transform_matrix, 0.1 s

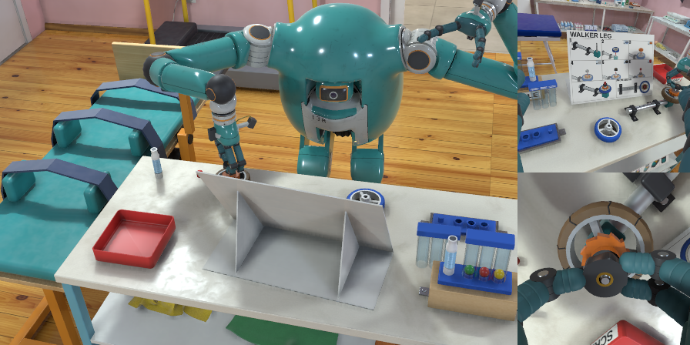R 501 -231 109, 0 -1 -100, 78 62 -1, 24, tips 0 -22 129, 12 20 131, -12 20 131. L 316 306 374, 84 -51 -19, -50 -86 11, 126, tips 0 75 145, 12 -74 147, -12 -74 147. Base. Camera 1863 209 1128, -78 -21 -59, -20 98 -8
right matrix: -0.620 0.784 -0.004 0.501 0.784 0.620 -0.008 -0.231 -0.004 -0.009 -1.000 0.109; gripper: 0.024; thumb: 0.000 -0.022 0.129; index: 0.012 0.020 0.131; middle: -0.012 0.020 0.131
left matrix: 0.221 -0.497 0.839 0.316 -0.003 -0.861 -0.509 0.306 0.975 0.110 -0.191 0.374; gripper: 0.126; thumb: 0.000 0.075 0.145; index: 0.012 -0.074 0.147; middle: -0.012 -0.074 0.147
base: 0.000 0.000 0.000

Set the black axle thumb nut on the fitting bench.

right matrix: -0.409 0.912 -0.005 0.502 0.912 0.409 -0.006 -0.231 -0.004 -0.007 -1.000 0.129; gripper: 0.010; thumb: 0.000 -0.003 0.119; index: 0.012 0.003 0.122; middle: -0.012 0.003 0.122
